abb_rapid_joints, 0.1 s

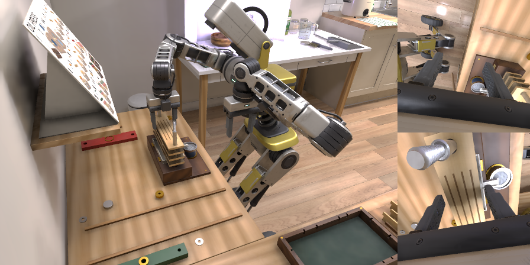R joints 113 0 -98 72 -66 89 -21, 440 66 963, 0 0 -100, -100 -2 0, 67. L joints 140 77 -97 134 -52 111 -26, 241 280 1023, 0 0 -100, 100 2 0, 67. Torso joints 300. Base. Camera 650 957 1539, -30 -77 -56, -94 35 2
T_ROB_R: MoveAbsJ [112.8,-0.5,-98.4,71.6,-65.7,89.4,-20.7], vmax, fine, tool0;
T_ROB_R: g_MoveTo 67.2;
T_ROB_L: MoveAbsJ [139.9,77.3,-97.5,133.6,-51.9,111.1,-26.1], vmax, fine, tool0;
T_ROB_L: g_MoveTo 67.2;
Set_torso [299.8];
Set_base [0.0,0.0,0.0];

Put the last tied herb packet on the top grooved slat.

T_ROB_R: MoveAbsJ [113.1,-0.6,-98.2,71.4,-65.6,89.7,-20.8], vmax, fine, tool0;
